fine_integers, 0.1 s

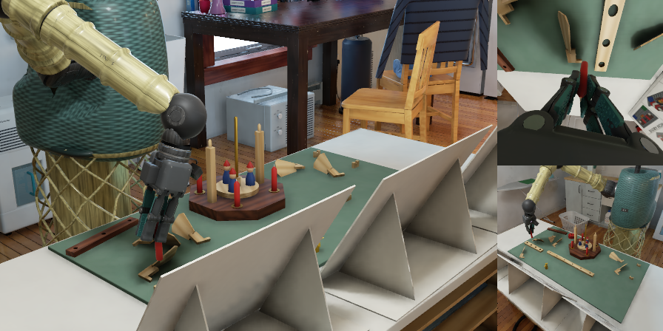R 793 -547 122, -11 -33 -94, 95 -33 1, 13. Base. Camera 1743 -1377 702, -61 72 -34, 77 64 -2
79314,-54739,12170,23644,16815,-4163,1262,0,0,0

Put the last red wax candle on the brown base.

74835,-51568,13668,23708,16816,-4258,0,9,0,2
